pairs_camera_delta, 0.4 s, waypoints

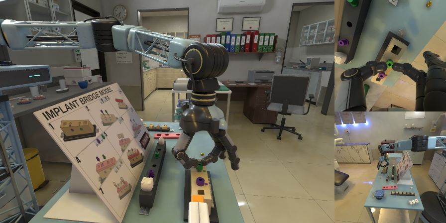R 91 148 498, 1 96 29, 95 -10 31, 11, tips 0 -19 158, 30 95 177, 0 15 160, -30 94 176. Camera 1224, -1 -96 -29

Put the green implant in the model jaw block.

position x=-1 y=+1 z=+1 rotation rx=+0.3 ry=+33.8 rz=+10.3 grip=-11 thumb thumb_x=+0 thumb_y=+7 thumb_z=-4 index index_x=+0 index_y=+0 index_z=+0 middle middle_x=+0 middle_y=-11 middle_z=-6 ring ring_x=+0 ring_y=+0 ring_z=+0
